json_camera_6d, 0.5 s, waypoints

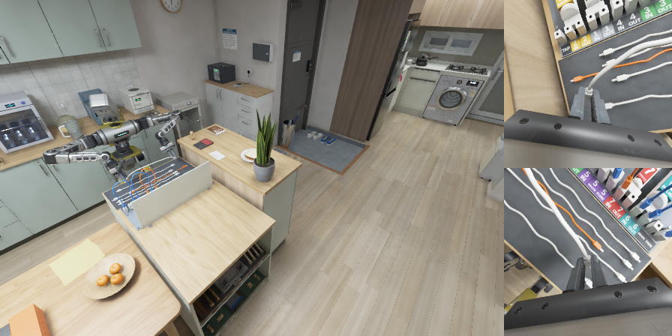R -942 82 1647, 38 78 49, 24 43 -87, 13. L -660 -93 1882, 44 84 33, -88 47 -2, 13. Base. Camera 1151, 0 -80 -60
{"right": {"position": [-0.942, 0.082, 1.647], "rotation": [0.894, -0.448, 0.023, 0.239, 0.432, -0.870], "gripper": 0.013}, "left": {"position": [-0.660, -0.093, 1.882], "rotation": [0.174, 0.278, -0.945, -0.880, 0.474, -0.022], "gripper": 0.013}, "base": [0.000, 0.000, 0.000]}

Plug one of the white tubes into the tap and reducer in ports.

{"right": {"position": [-0.824, 0.066, 1.654], "rotation": [0.708, -0.600, -0.373, 0.012, 0.538, -0.843], "gripper": 0.000}, "left": {"position": [-0.594, -0.082, 1.852], "rotation": [0.422, -0.244, -0.873, -0.674, 0.560, -0.482], "gripper": 0.000}, "base": [0.000, 0.000, 0.000]}
